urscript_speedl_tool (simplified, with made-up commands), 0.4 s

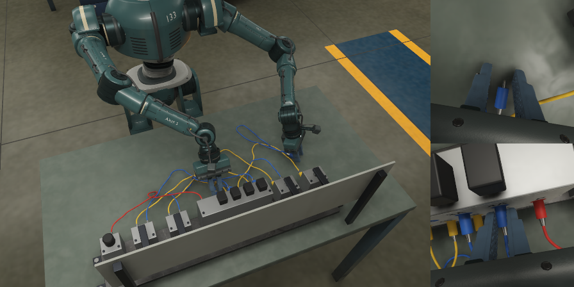R 3 951 553, 17 86 -48, -94 -1 -34, 13. L 322 1039 769, 33 93 -15, -44 1 -90, 26. Base. Camera 1056, 0 78 62, 100 0 0

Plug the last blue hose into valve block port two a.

right: speedl(in_tool([0.000, 0.000, 0.000, 0.00, 0.00, 0.00]), a=5)
right: rq_move(254)
left: speedl(in_tool([-0.049, 0.004, -0.019, 0.00, 0.00, 0.00]), a=5)
left: rq_move(194)
set_base([0.000, 0.000, 0.000])
